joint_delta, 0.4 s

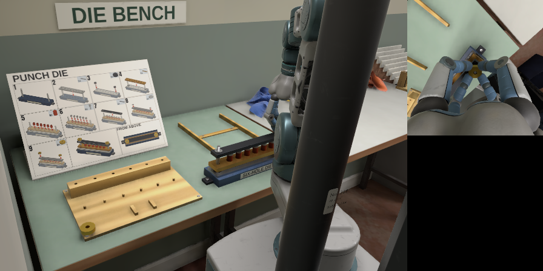R joints 21 7 -16 129 -1 66 149, 428 -173 108, 0 0 -100, -100 -6 0, 23, tips 0 -21 157, 21 0 157, 0 21 157, -21 0 157. Torso joints 497. Base. Camera -296 411 514, 81 -37 -44, -40 -92 4

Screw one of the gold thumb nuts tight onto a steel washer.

R515474499498501503404507t500495500i505500500m500504500r495500501 B500500500
